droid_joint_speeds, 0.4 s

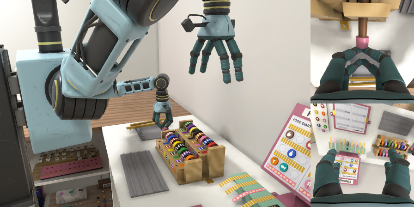R joints -11 133 36 104 -44 95 125, 393 -264 417, 0 0 -100, 0 100 0, 112, tips 19 -66 131, 19 66 131, -19 66 131, -19 -66 131. L joints 48 36 -49 88 55 -100 25, 518 226 67, 0 1 -100, -98 19 0, 0, tips 18 4 130, 19 -6 131, -19 -5 131, -19 5 130. Torso joints 709. Base. Camera -15 -735 532, 44 85 -30, 88 -47 -3

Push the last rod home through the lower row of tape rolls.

[0.00, 0.00, 0.00, 0.00, 0.00, 0.00, 0.00, 0.00, 0.000, 0.000, 0.000, 0.000, 0.000, 0.000, 0.000, 0.000, 0.000, 0.000, 0.000, 0.000, 0.00, -0.08, -0.03, 0.02, -0.03, -0.03, 0.09, 1.00, 0.000, 0.000, 0.000, 0.000, 0.000, 0.000, 0.000, 0.000, 0.000, 0.000, 0.000, 0.000, 0.000, 0.000, 0.000, 0.000]
